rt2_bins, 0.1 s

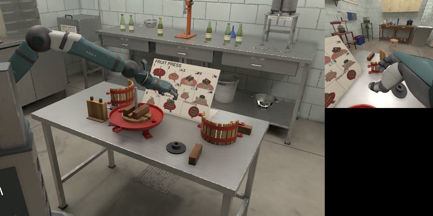R -8 -729 212, 42 -48 -77, -75 -66 1, 46, tips 15 16 124, 21 78 126, 4 77 125. Base. Camera -1086 -279 716, 84 -33 -44, -36 -93 1

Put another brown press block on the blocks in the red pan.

0 128 128 128 128 128 128 132 128 128 128 128 128 128 128 128 128 106 128 129
